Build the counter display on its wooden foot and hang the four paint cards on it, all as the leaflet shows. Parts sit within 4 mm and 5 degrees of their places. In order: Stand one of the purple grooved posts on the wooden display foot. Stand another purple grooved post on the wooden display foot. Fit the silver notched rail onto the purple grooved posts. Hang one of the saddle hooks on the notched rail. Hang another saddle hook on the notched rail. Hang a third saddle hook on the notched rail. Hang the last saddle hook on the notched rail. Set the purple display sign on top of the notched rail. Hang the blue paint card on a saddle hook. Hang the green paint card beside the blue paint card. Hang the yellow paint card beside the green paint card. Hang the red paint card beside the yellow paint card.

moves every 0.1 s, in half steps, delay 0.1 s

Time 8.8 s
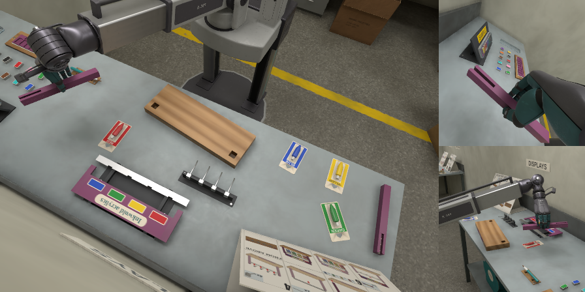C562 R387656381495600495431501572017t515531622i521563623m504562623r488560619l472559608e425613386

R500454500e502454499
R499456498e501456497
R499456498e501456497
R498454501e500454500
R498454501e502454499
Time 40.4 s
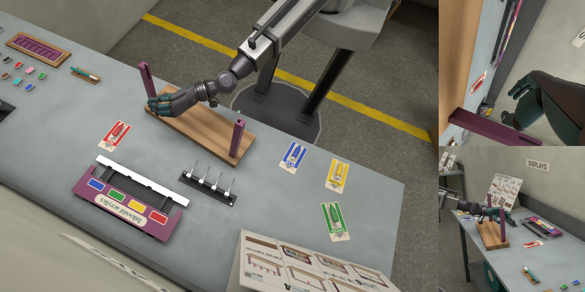C562 R458671376408530525470488405036t515522622i521573623m504573623r487574620l472575608e528648407

R489512478478480478500
R490514476478482476500
R490516471480482475500
R487518463482484474500
R484524461484486470500
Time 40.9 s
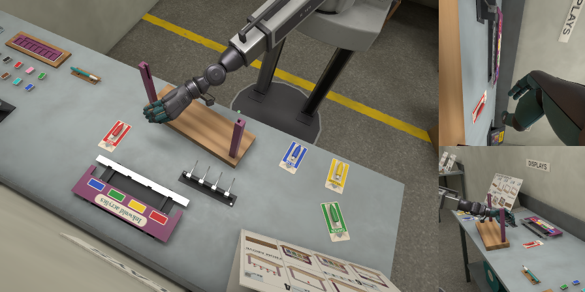C562 R456676368415553502482475405036t515522622i521573623m504573623r487574620l472575608e520646410

R482524455485488467500
R482522450487490466500
R482522446491494466500
R482522443493496465500
R483516440495498464500
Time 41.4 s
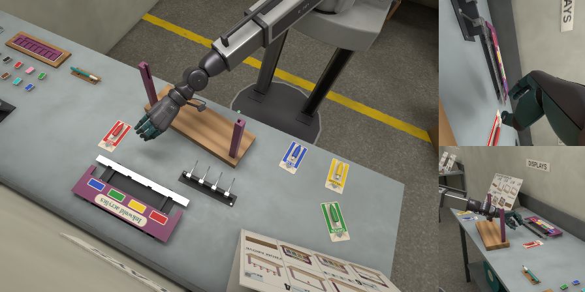C562 R452684354436576490480471406036t515522622i521573623m504573623r487574620l472575608e505645402

R486512441497500464500
R490508441499502463500
R493504441499502463500
R493502441502504464500
R493500441503506466500
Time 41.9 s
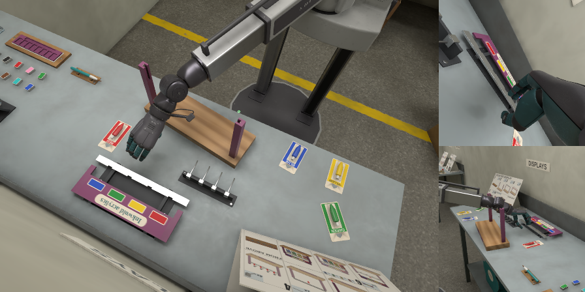C562 R450687340462592490471478407036t515522622i521573623m504573623r487574620l472575608e494642390

R496500442505506465500
R495500445506506466500
R495502449504506472500
R495502456505506476500
R496502465503504482500
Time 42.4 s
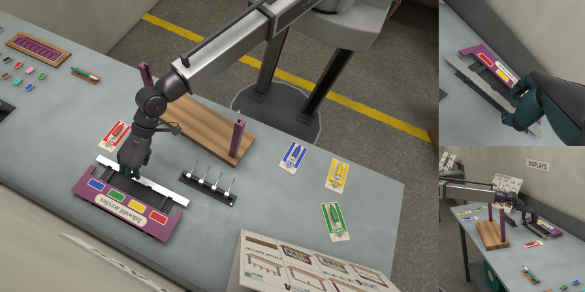C562 R450688324493600496460494409036t515522622i521573623m504573623r487574620l472575608e479636370

R497502476502502487500
hold
R499500498
hold
hold
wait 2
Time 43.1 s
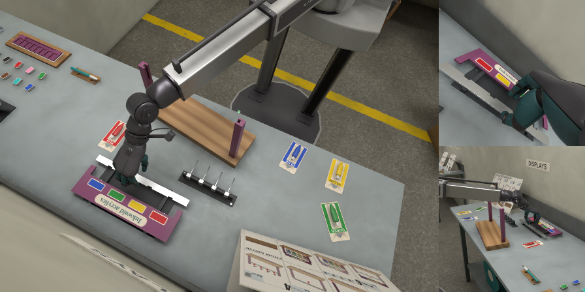C562 R449688321499600497459497409036t515522622i521573623m504573623r487574620l472575608e476635367

hold
R500520500500502500500
R502538499t500502500i500498500m500498500r500497500l500498500
R501542497t501503500i500497500
R499534498t501509498i500494499m500497499l500498500
R500520500t500501500i500499500m500499500
